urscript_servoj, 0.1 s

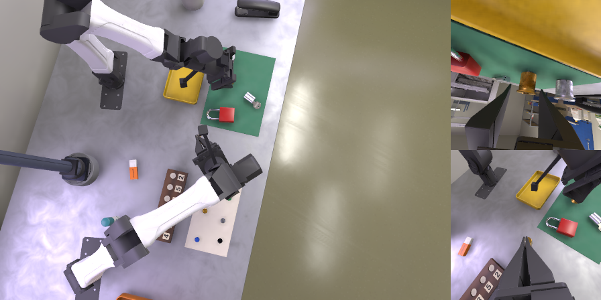R joints 36 50 53 75 46 92, 360 104 114, -39 58 -71, 82 57 1, 1. L joints -2 -3 139 -5 92 2, 434 316 39, 75 6 -66, -8 100 0, 54. Camera 454 -62 1019, -2 15 -99, 100 7 -1
servoj([0.6278, 0.8695, 0.9270, 1.3138, 0.7946, 1.6069]) # right
rq_move(250) # right
servoj([-0.0309, -0.0472, 2.4258, -0.0870, 1.6055, 0.0346]) # left
rq_move(71) # left

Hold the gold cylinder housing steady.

rq_move(255) # right
servoj([-0.0309, -0.0467, 2.4258, -0.0915, 1.6055, 0.0346]) # left
